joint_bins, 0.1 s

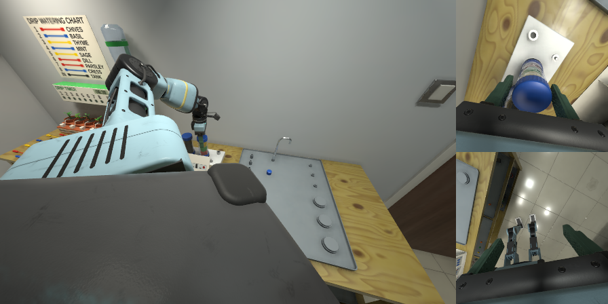R joints 105 39 -56 131 -71 116 -85, 325 -168 348, 0 0 -100, 0 -100 0, 110. L joints 24 107 -48 74 -57 57 122, 264 747 134, -1 0 -100, -40 -92 0, 68. Torso joints 461. Base. Head 66 39. Camera 114 78 608, 32 71 -63, 91 -41 0

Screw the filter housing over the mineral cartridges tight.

128 128 128 128 128 128 128 255 128 128 128 128 128 128 129 158 128 128 128 128 128 128
